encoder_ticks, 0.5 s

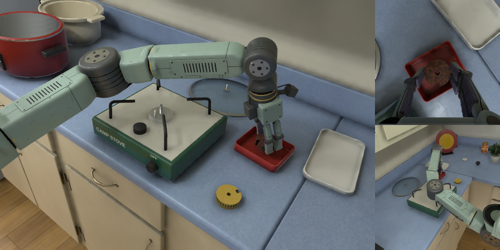R joints -2 103 82 64 90 88 -32, 824 -359 54, 25 -16 -96, -52 -85 1, 56. Torso joints 617. Base. Camera 197 -583 575, 62 49 -62, 65 -76 6
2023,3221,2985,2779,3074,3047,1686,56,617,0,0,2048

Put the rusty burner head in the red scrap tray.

2014,3199,2999,2800,3088,3023,1675,47,617,0,0,2048
